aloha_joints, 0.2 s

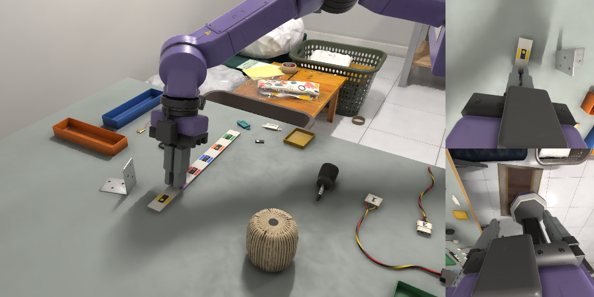R joints 140 3 63 88 116 91 -141, 419 61 223, 0 0 -100, 0 -100 0, 94. L joints 104 11 -54 55 58 -66 53, 548 633 27, -2 31 -95, 99 -11 -6, 9. Torso joints 639. Camera 250 1107 468, 33 -76 -56, -92 -39 -1
[1.819, 0.184, -0.950, 0.958, 1.017, -1.144, 0.929, 0.09, 2.442, 0.047, 1.095, 1.537, 2.020, 1.588, -2.465, 1.00, 0.639]

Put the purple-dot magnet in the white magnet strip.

[1.749, 0.116, -1.021, 0.932, 0.952, -1.158, 1.060, 0.00, 2.442, 0.046, 1.095, 1.536, 2.020, 1.589, -2.464, 1.00, 0.639]
